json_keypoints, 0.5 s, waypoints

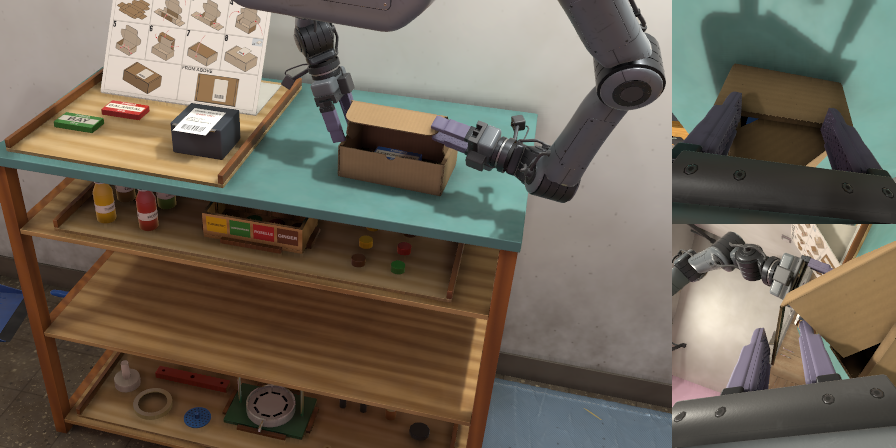R 376 -70 149, 11 99 12, 55 4 -84, 33. L 422 153 84, 3 -36 -93, 100 7 0, 83. Base. Camera -1023 -435 860, 77 32 -55, 40 -92 2
{"right": {"points": [363.8, -188.5, 134.9, 362.1, -71.1, 171.1, 390.9, -68.9, 127.2]}, "left": {"points": [419.1, 195.7, 196.2, 473.8, 156.4, 84.3, 370.9, 149.1, 84.1]}, "base": [0.0, 0.0, 0.000]}

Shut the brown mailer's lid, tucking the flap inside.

{"right": {"points": [318.6, -222.3, 235.5, 344.6, -98.2, 254.9, 360.2, -121.0, 168.8]}, "left": {"points": [413.2, 193.6, 187.1, 467.2, 156.1, 74.1, 363.9, 148.9, 74.6]}, "base": [0.1, -0.1, 0.000]}
